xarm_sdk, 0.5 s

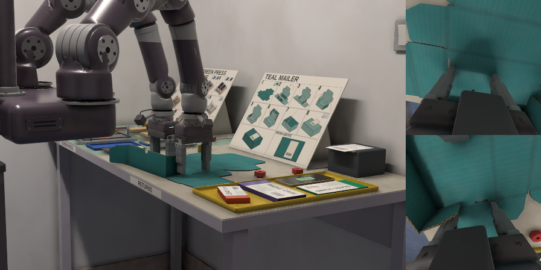R 432 -33 24, 0 0 -100, 100 1 0, 70. L 432 133 15, 1 0 -100, 1 -100 0, 75. Base. Camera -415 -1303 352, 56 81 -15, 82 -57 1
right.set_servo_cartesian([431.9, -33.0, 23.9, 179.9, 0.1, 90.5])
right.set_gripper_position(631)
left.set_servo_cartesian([431.6, 133.4, 14.8, 180.0, -0.3, 0.8])
left.set_gripper_position(677)
base.move(0.0, 0.0, 0.0)

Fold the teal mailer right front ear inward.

right.set_servo_cartesian([411.5, 6.6, 23.7, 179.8, -0.1, 90.4])
right.set_gripper_position(630)
left.set_servo_cartesian([427.0, 133.6, 3.9, 179.9, 0.4, 0.5])
left.set_gripper_position(678)
base.move(-0.1, 0.0, 0.0)
